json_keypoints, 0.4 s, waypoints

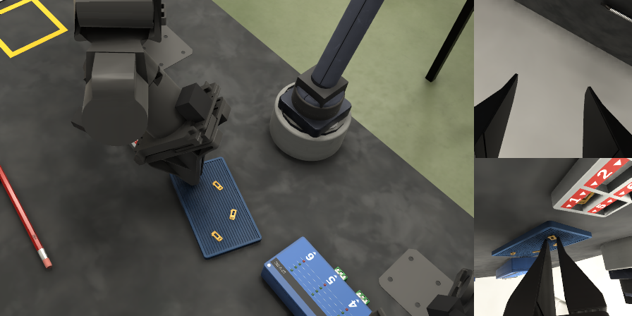R 173 -34 869, -36 56 -75, -83 -56 -2, 10. L 285 269 997, 84 -32 -44, 17 92 -35, 75. Camera 437 245 1457, -45 -36 -82, -73 67 10
{"right": {"points": [216.3, -100.9, 958.4, 185.5, -25.7, 868.9, 160.6, -42.4, 868.5]}, "left": {"points": [184.3, 307.0, 1049.4, 293.1, 313.1, 980.3, 277.4, 225.4, 1013.2]}}

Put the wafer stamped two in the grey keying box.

{"right": {"points": [217.8, -99.9, 959.3, 182.5, -26.3, 870.8, 165.8, -37.4, 870.4]}, "left": {"points": [184.3, 307.0, 1049.4, 293.1, 313.0, 980.3, 277.4, 225.3, 1013.2]}}
